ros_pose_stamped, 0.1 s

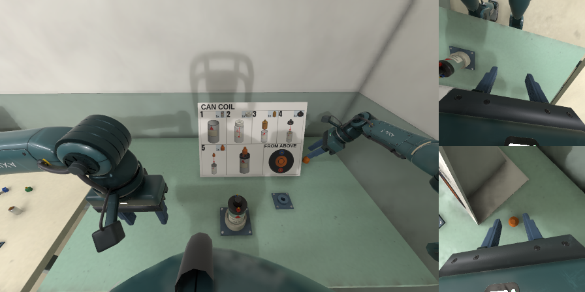R 571 -460 863, 28 41 -87, 82 -57 0, 45. L 280 129 1002, 0 0 -100, 8 100 0, 60. Base. Camera 113 -9 1344, 74 -8 -67, -10 -99 0
right_pose: {position: {x: 0.5710, y: -0.4596, z: 0.8631}, orientation: {x: -0.856, y: -0.448, z: -0.228, w: 0.121}}
right_gripper: {position: 0.0454}
left_pose: {position: {x: 0.2803, y: 0.1288, z: 1.0019}, orientation: {x: -0.041, y: -0.999, z: 0.001, w: 0.001}}
left_gripper: {position: 0.0598}
base: {forward: 0.0000, left: 0.0000, turn_left: 0.000}

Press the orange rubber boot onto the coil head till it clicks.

right_pose: {position: {x: 0.5710, y: -0.4592, z: 0.8630}, orientation: {x: -0.856, y: -0.449, z: -0.228, w: 0.120}}
left_pose: {position: {x: 0.2798, y: 0.1289, z: 1.0020}, orientation: {x: -0.041, y: -0.999, z: 0.001, w: 0.001}}
